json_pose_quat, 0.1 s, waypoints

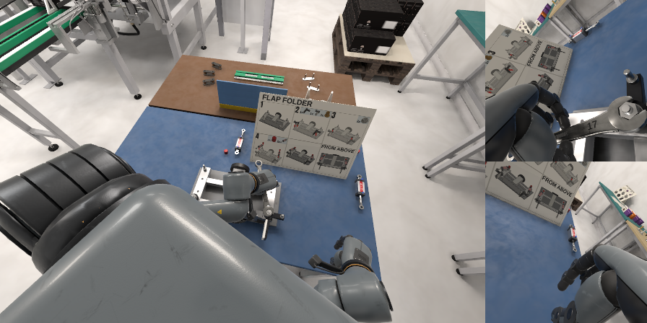R 322 -143 128, 0 -1 -100, 100 -8 0, 12, tips 17 27 124, 25 66 125, 6 44 74, -13 40 67. L 389 150 82, 14 15 -98, -89 46 -6, 5, tips 17 -30 107, 25 -58 108, 6 -45 63, -14 -43 57. Base. Head 36 58. Camera 106 41 743, 43 31 -85, 59 -81 0
{"right": {"position": [0.322, -0.143, 0.128], "rotation": [0.004, 0.734, 0.679, -0.002], "gripper": 0.012, "thumb": [0.017, 0.027, 0.124], "index": [0.025, 0.066, 0.125], "middle": [0.006, 0.044, 0.074], "ring": [-0.013, 0.040, 0.067]}, "left": {"position": [0.389, 0.150, 0.082], "rotation": [0.099, -0.520, 0.848, 0.025], "gripper": 0.005, "thumb": [0.017, -0.030, 0.107], "index": [0.025, -0.058, 0.108], "middle": [0.006, -0.045, 0.063], "ring": [-0.014, -0.043, 0.057]}, "base": [0.000, 0.000, 0.000], "head": [0.626, 1.012]}

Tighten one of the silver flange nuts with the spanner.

{"right": {"position": [0.321, -0.143, 0.128], "rotation": [0.003, 0.739, 0.674, -0.001], "index": [0.025, 0.066, 0.124], "ring": [-0.013, 0.040, 0.066]}, "left": {"position": [0.393, 0.145, 0.082], "rotation": [0.095, -0.489, 0.867, 0.019], "gripper": 0.000, "thumb": [0.019, -0.035, 0.105], "index": [0.025, -0.052, 0.105], "ring": [-0.013, -0.042, 0.057]}, "head": [0.615, 1.013]}
